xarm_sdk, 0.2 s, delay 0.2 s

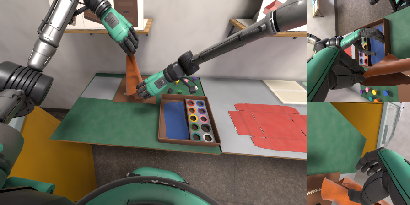R 470 96 210, 52 54 -66, -81 56 -17, 46, tips 15 18 124, 21 78 125, 4 81 125, -13 79 122, -27 81 109. L 537 174 359, 43 -23 -87, 71 69 17, 0, tips 13 -44 125, 23 -51 126, 4 -49 127, -13 -47 122, -28 -49 109. Base. Head 8 46. Camera 120 12 561, 62 10 -78, 14 -99 -1
right.set_servo_cartesian([469.9, 95.6, 209.6, -165.3, 46.8, -113.9])
right.set_gripper_position(411)
right.move_thumb(15.1, 18.3, 123.9)
right.move_index(21.0, 78.4, 125.3)
right.move_middle(3.8, 81.0, 125.0)
right.move_ring(-12.6, 79.3, 121.9)
right.move_little(-27.3, 81.4, 109.1)
left.set_servo_cartesian([537.5, 173.5, 359.1, 168.9, 27.1, 129.0])
left.set_gripper_position(0)
left.move_thumb(13.4, -44.5, 125.1)
left.move_index(23.1, -50.6, 125.8)
left.move_middle(3.9, -49.4, 126.8)
left.move_ring(-12.8, -47.3, 121.8)
left.move_little(-27.8, -49.2, 109.2)
base.move(0.0, 0.0, 0.0)
head.move(8.0, 46.0)

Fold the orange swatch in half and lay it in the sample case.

right.set_servo_cartesian([478.0, 87.6, 202.2, -163.4, 45.8, -106.9])
right.set_gripper_position(339)
right.move_thumb(16.0, 26.0, 123.1)
right.move_index(21.0, 73.5, 125.3)
right.move_middle(3.8, 77.1, 125.0)
right.move_ring(-12.6, 78.5, 121.9)
right.move_little(-27.3, 79.2, 109.1)
left.set_servo_cartesian([537.3, 173.4, 358.3, 168.9, 27.1, 129.0])
left.set_gripper_position(2)
left.move_thumb(17.4, -66.7, 116.4)
left.move_index(19.7, -36.3, 119.9)
left.move_middle(4.7, -41.2, 122.7)
left.move_ring(-12.8, -47.2, 121.8)
base.move(-0.2, 0.0, 0.0)
head.move(8.1, 46.0)
